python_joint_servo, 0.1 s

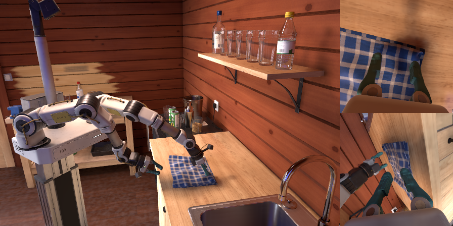R joints -30 70 19 96 12 -47 66, 460 205 998, 70 52 -49, -39 -30 -87, 16. L joints -1 87 -39 52 47 27 6, 633 389 961, 35 29 -89, 64 -77 0, 54. Torso joints 861. Camera 1156 -662 1678, -55 77 -32, 82 57 -3
right.servo_j([-0.518, 1.218, 0.334, 1.679, 0.201, -0.823, 1.153])
right.gripper.move(0.016)
left.servo_j([-0.022, 1.515, -0.677, 0.914, 0.825, 0.475, 0.097])
left.gripper.move(0.054)
torso.move(0.861)

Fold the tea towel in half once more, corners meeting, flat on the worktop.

right.servo_j([-0.519, 1.218, 0.334, 1.678, 0.202, -0.822, 1.152])
left.servo_j([0.011, 1.403, -0.636, 1.041, 0.827, 0.493, -0.003])
left.gripper.move(0.044)
